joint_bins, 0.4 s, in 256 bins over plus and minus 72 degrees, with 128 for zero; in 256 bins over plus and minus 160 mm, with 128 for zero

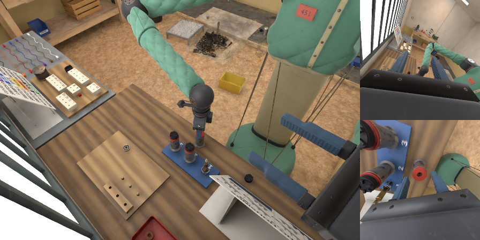R joints 75 53 -101 125 -112 77 -41, 575 -198 113, 0 0 -100, -90 -44 0, 57. L joints 57 9 -5 88 -75 97 158, 839 93 637, -18 -98 -10, -95 15 26, 60. Torso joints 821. Base. Camera 1029 100 888, -45 -41 -79, -62 78 -5

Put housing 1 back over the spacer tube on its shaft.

124 126 127 125 124 125 128 132 128 128 128 128 128 128 128 139 128 128 128 128
